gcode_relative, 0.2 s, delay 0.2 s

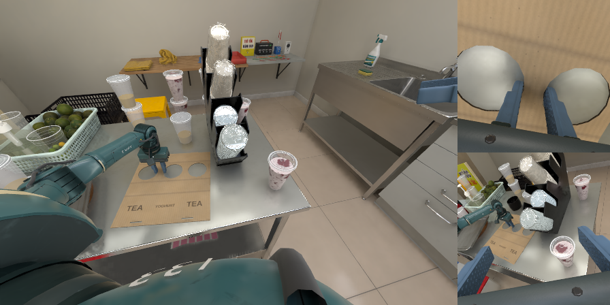R 454 -198 474, 40 83 -40, 86 -48 -15, 110. L 488 480 13, -1 1 -100, -39 92 1, 28. Base. Head 18 42. Camera 109 26 575, 71 23 -67, 31 -95 0

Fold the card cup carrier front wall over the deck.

T2 G91 G1 X-17.0 Y-3.3 Z24.0 A0.1 B-0.5 C2.9 S24.1
